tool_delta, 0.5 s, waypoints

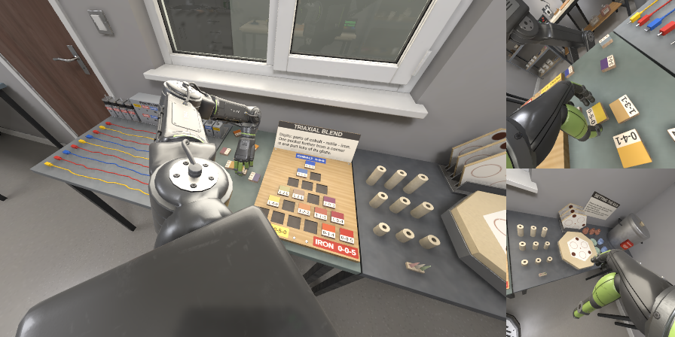R 446 118 -12, 0 100 0, 89 0 46, 96, tips 15 -12 123, 21 106 124, 4 106 125, -13 107 122, -28 104 102. L -49 569 504, 0 100 -1, 24 1 97, 47, tips 15 -15 124, 24 -78 125, 6 -78 125, -10 -41 66, -21 -39 60. Base. Head 63 49. Camera 596, 0 75 66, 100 0 0

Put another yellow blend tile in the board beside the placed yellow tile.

R500500500500500500500t500500500 L500501510500499500492t500498500i500505500m500505500r500500500l500500500 B499500500 E499500
